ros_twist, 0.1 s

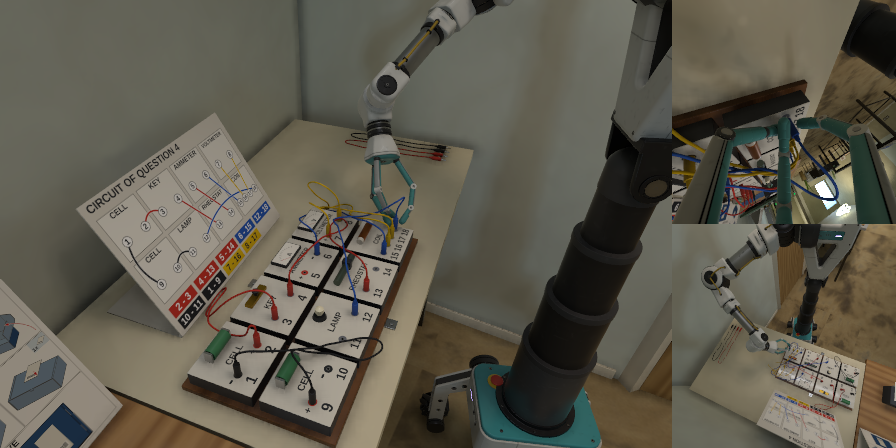R 417 -127 64, -19 68 -71, -55 52 65, 22, tips 0 -5 199, 21 15 198, 18 -10 178. Base. Camera 444 753 711, 9 -79 -60, -99 -12 0

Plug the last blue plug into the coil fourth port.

twist: {linear: {x: 0.000, y: 0.000, z: 0.000}, angular: {x: 0.00, y: 0.00, z: 0.00}}
gripper: {position: 0.019}
thumb: {thumb_x: 0.000, thumb_y: 0.000, thumb_z: 0.000}
index: {index_x: 0.000, index_y: 0.000, index_z: 0.000}
middle: {middle_x: 0.000, middle_y: 0.000, middle_z: 0.000}
cmd_vel: {linear: {x: 0.000, y: 0.000}, angular: {z: 0.00}}
